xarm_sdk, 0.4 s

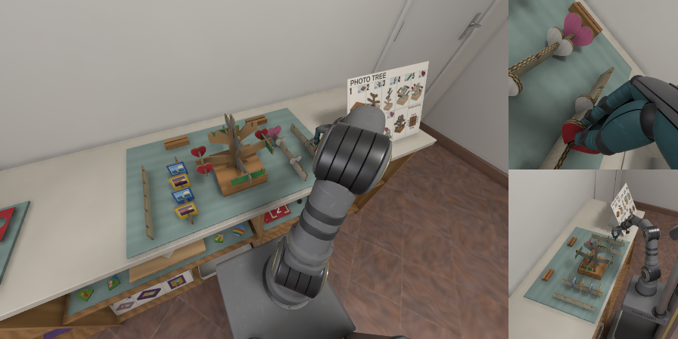R 391 -305 83, 0 0 -100, 100 1 0, 2, tips 13 31 105, 17 46 106, 4 47 106. Base. Head -23 51. Camera 9 128 577, 58 -25 -78, -39 -92 0
arm.set_servo_cartesian([390.6, -305.3, 83.2, 180.0, -0.1, 90.8])
arm.set_gripper_position(23)
arm.move_thumb(12.6, 31.4, 105.2)
arm.move_index(17.5, 45.8, 106.2)
arm.move_middle(3.6, 46.5, 105.8)
base.move(0.0, 0.0, 0.0)
head.move(-23.2, 50.9)

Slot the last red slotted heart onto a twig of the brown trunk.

arm.set_servo_cartesian([396.7, -243.0, 133.6, 180.0, -0.2, 90.8])
arm.set_gripper_position(0)
arm.move_thumb(13.5, 39.0, 103.0)
arm.move_index(17.0, 40.1, 104.3)
arm.move_middle(3.7, 44.0, 105.0)
head.move(-23.1, 50.8)
